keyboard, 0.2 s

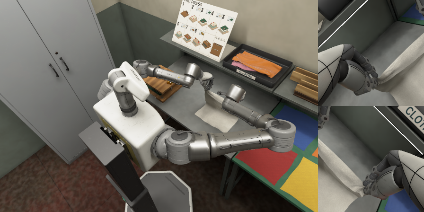R 322 1073 873, 0 100 -1, 54 1 84, 0, tips 17 40 135, 26 53 135, 6 52 136, -11 47 60. L 176 1075 1023, -1 100 -1, -85 -1 -53, 0, tips 17 -43 133, 25 -58 135, 6 -56 133, -11 -47 60. Base. Camera 2050, -10 76 64, 99 14 0

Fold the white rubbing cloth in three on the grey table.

R> d10 f22 w10 L> d10 f21 w10
